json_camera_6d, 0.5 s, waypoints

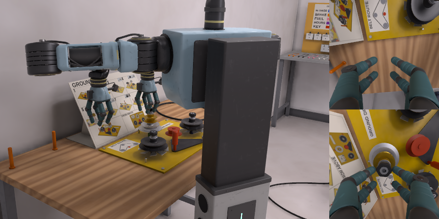R -78 -4 1541, -2 95 30, 65 24 -72, 34, tips 18 -25 131, 19 25 131, -19 25 131, -19 -25 131. L -246 40 1324, -2 95 30, 74 21 -64, 28, tips 19 22 131, 19 -22 131, -19 -22 131, -19 21 131. Base. Camera 608, 2 -95 -30
{"right": {"position": [-0.078, -0.004, 1.541], "rotation": [0.758, -0.179, 0.628, 0.652, 0.244, -0.718], "gripper": 0.034, "thumb": [0.018, -0.025, 0.131], "index": [0.019, 0.025, 0.131], "middle": [-0.019, 0.025, 0.131], "ring": [-0.019, -0.025, 0.131]}, "left": {"position": [-0.246, 0.040, 1.324], "rotation": [0.670, -0.210, 0.712, 0.742, 0.212, -0.636], "gripper": 0.028, "thumb": [0.019, 0.022, 0.131], "index": [0.019, -0.022, 0.131], "middle": [-0.019, -0.022, 0.131], "ring": [-0.019, 0.021, 0.131]}, "base": [0.000, 0.000, 0.000]}

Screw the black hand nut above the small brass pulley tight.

{"right": {"position": [-0.072, -0.003, 1.537], "rotation": [0.437, -0.259, 0.861, 0.899, 0.150, -0.411], "gripper": 0.010, "thumb": [0.019, 0.004, 0.118], "index": [0.019, -0.016, 0.108], "middle": [-0.019, -0.016, 0.109], "ring": [-0.019, 0.016, 0.109]}, "left": {"position": [-0.246, 0.040, 1.324], "rotation": [0.670, -0.210, 0.712, 0.742, 0.214, -0.635], "gripper": 0.028, "thumb": [0.019, 0.022, 0.131], "index": [0.019, -0.022, 0.132], "middle": [-0.019, -0.022, 0.131], "ring": [-0.019, 0.022, 0.131]}, "base": [0.000, 0.000, 0.000]}
